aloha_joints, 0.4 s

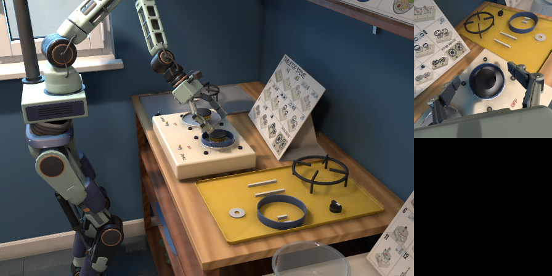R joints -12 45 -52 124 -40 -30 -114, 521 -326 978, 56 -44 -71, -61 -79 0, 125. Torso joints 415. Base. Camera 50 -1770 1667, 26 86 -44, 96 -29 -1
[-0.217, 0.790, -0.915, 2.170, -0.691, -0.518, -1.991, 0.90, 0.415, 0.000, 0.000, 0.000]

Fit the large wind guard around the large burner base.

[-0.216, 0.791, -0.914, 2.170, -0.691, -0.518, -1.991, 0.90, 0.415, 0.000, -0.020, 0.000]
